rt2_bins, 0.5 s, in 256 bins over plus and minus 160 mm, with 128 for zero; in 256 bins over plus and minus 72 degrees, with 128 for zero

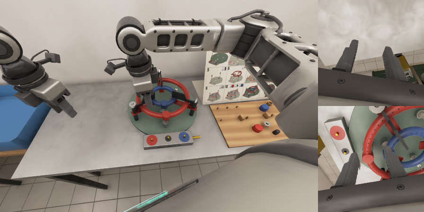R 387 -100 1020, -3 -11 -99, 98 -22 0, 44. L 428 164 1031, 1 0 -100, -66 -75 0, 45. Base. Head -22 52. Camera 110 -28 1337, 58 -23 -78, -37 -93 0

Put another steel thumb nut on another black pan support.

0 80 37 109 131 127 152 152 128 128 128 128 128 128 151 128 128 128 128 128
